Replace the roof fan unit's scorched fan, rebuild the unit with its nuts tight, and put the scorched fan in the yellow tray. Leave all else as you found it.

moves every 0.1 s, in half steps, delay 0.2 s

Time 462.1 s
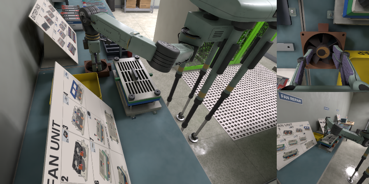C544 R454615414500600500534500406060e531568368

R500500500500500500460
R500500500500500500460
R500500500500500500460
R500500500500500500460
R500500500500500500460
R500500500500500500490
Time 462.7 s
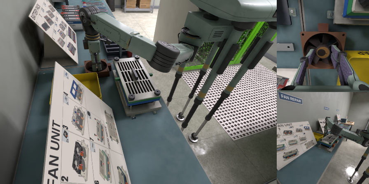C544 R454615414500600500534500406045e531568368

R500500500500500500490
R500500500500500500490
R500492500
R500470500
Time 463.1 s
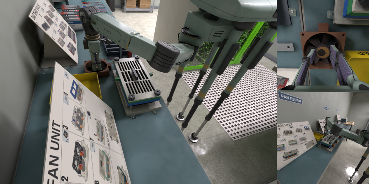C544 R454615414500600500534500406044e531568368

R500444500
R500426500
R497418492
R493402473
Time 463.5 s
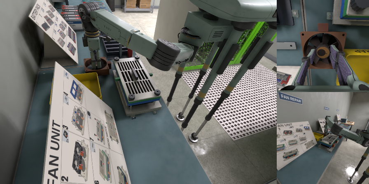C544 R454608414500600500534500406044e531564370

R488396451500498500500
R485408429500494500500
R483430417500482500500
R484456419500460500500
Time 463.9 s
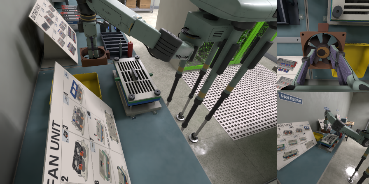C544 R453588407500600500535500406044e531556374

R484474427498438501500
R484486434498428501500
R484490432498428501500
R486494431500430500500
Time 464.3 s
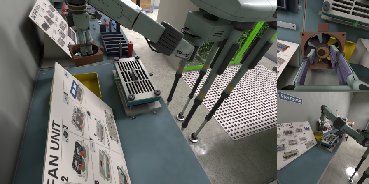C544 R449580391500600500562500422044e531553376

R485498429500426500500
R486504431500426500500
R484512434498428501500
R486524439498430501500
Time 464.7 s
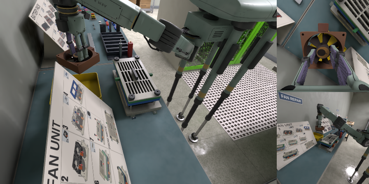C544 R446579377500600501593500463044e529553378

R489538449498430501500
R492552465500432500500e504514488
R496560480500444500500
R499562492500466500500
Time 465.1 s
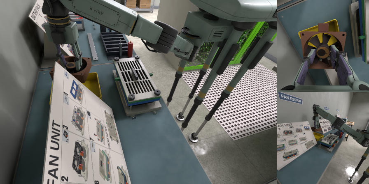C544 R443585365500600500599500513044e528556377

R502556499
R501538502
R500520500
hold
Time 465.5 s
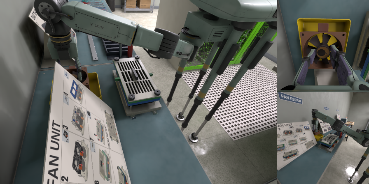C544 R443598363500600500594500533044e530559373

hold
R500498500
hold
hold
R503528503
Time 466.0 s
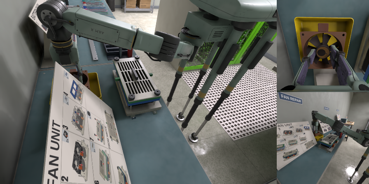C544 R443600363500600500595500533044e530560373

R504554505
R503564503
R501548502
R501534502
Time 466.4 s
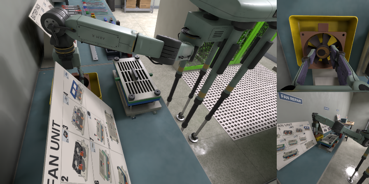C544 R443608364500600500595500532044e532563370

R500524500
R500512500
hold
hold
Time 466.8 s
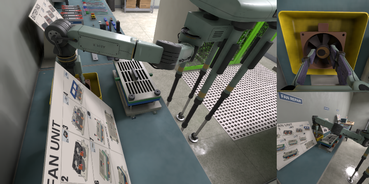C544 R443614364500600500595500533044e533566368

R500502500500502500516
hold
hold
hold
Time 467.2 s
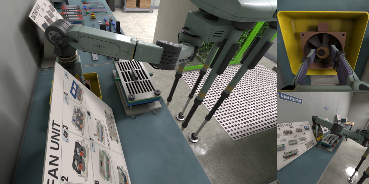C544 R443614364500600500595500532049e533566368

R500500500
hold
R500484500
R500456500
R503428501
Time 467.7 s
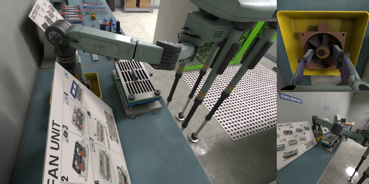C544 R444614364500600500595500532060e533566368

R508412504
R519408506
R536412513
R552422518
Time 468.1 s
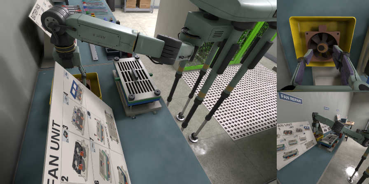C544 R445599365500600500595500532060e533558372

R563434519
R557450519
R545464515
R526482508
